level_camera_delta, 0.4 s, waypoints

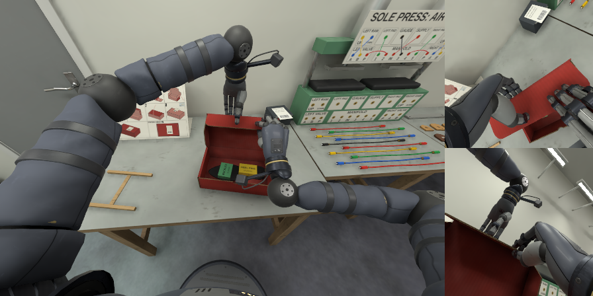R 123 301 396, -8 30 95, 3 -95 30, 0, tips 16 38 124, 23 52 126, 5 53 124, -13 53 122, -26 51 109. L 54 303 440, -5 91 -41, -12 -42 -90, 48, tips 14 -14 125, 21 -77 125, 4 -76 125, -12 -77 122, -27 -79 110. Base. Head 6 46. Camera 544, 0 72 70, 100 0 0

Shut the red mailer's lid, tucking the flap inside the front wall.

R501512501499500500503t500497500i499502500m500501500r501501500l500503500 L501507502499500500478t501482497i500508499m500504499r500506500l500505500 B500500499
